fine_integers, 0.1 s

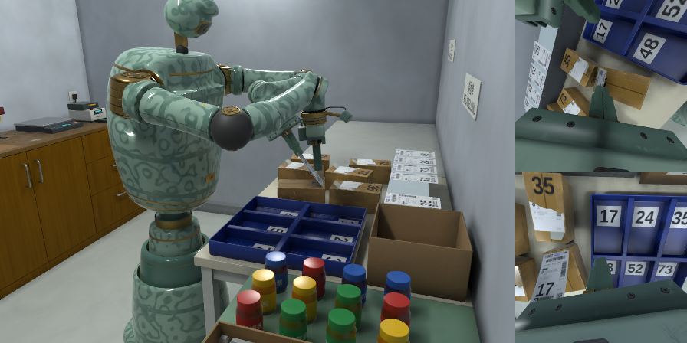R 511 -34 162, 9 3 -100, 26 -97 -1, 0. L 425 72 169, 57 -6 -82, -81 -21 -55, 0. Base. Camera 745 -1067 475, -35 89 -30, 93 36 -2
51058,-3423,16233,-30931,-4062,-1428,0,42489,7240,16929,-20991,17243,-7204,0,0,0,0

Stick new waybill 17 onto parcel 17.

50827,-2277,15679,-31076,-3322,-1032,48,40832,6780,15159,-21000,17236,-7185,0,-5,0,3
